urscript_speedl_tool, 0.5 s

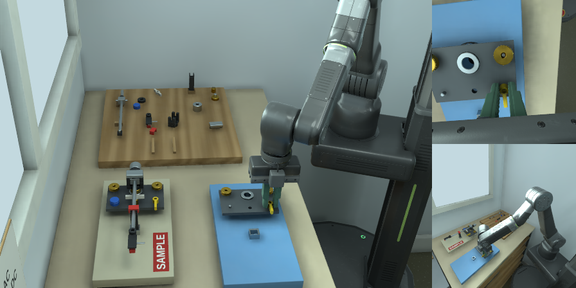R 161 818 995, 0 100 0, 100 0 9, 13. Base. Camera 888, 2 55 83, 100 -4 0

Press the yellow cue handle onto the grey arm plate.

speedl(in_tool([-0.002, -0.001, 0.002, 0.00, 0.00, 0.00]), a=5)
rq_move(254)
set_base([0.000, 0.000, 0.000])
